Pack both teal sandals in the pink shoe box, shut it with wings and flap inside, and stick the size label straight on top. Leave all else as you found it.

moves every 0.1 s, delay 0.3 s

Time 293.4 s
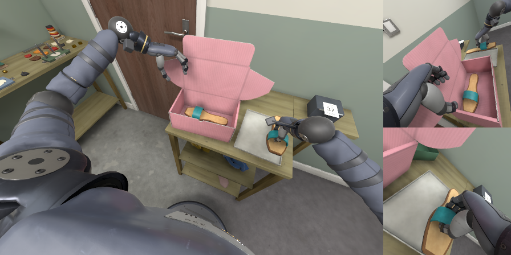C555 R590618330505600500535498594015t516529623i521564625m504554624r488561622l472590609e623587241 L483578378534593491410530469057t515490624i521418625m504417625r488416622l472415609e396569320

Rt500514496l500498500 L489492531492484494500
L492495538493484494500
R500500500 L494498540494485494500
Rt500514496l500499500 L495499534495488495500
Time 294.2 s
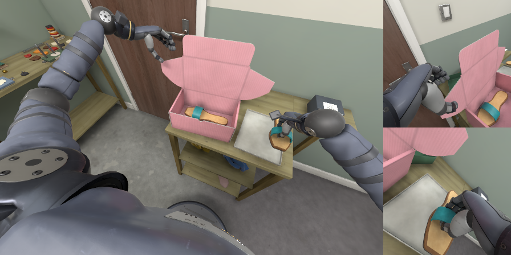C555 R589615330505600500535499594011t516531623i521562625m505552624r487559621l472586609e623587241 L474570399553584492437533429057t515490624i521418625m504417625r488416622l472415609e399568322

hold
R496488495501495500500m500496498l501499500
R492476489501489500500
R488466484500485500500
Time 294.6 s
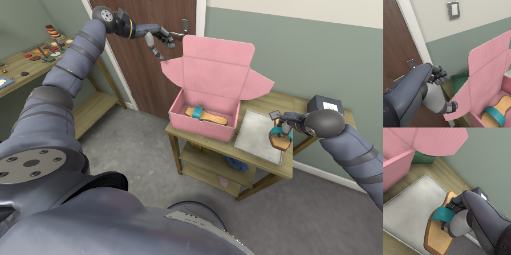C555 R589615330505600500535499594010t516532622i521562625m505552624r487559621l472585609e623587242 L474570403555583493441532426057t515490624i521418625m504417625r488416622l472415609e400568324

R485462481500482500500
R485459481500481500500
R484460482500481500500
R483465486500480500500
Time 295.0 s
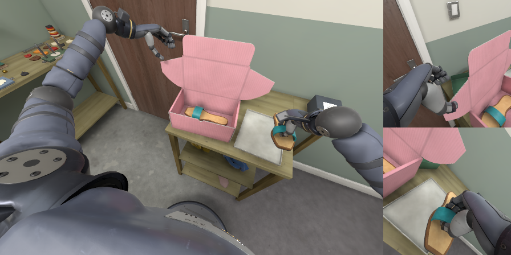C555 R586606326504600501522498598010t516532622i521562625m504552624r487559621l473584609e625583240 L474570403555584493441532426057t515490624i521418625m504417625r488416622l472415609e400568324

R481471491500480500500t500511497l500499500
R478479499500481500500
R475487506499481500500
R473495513499481500500
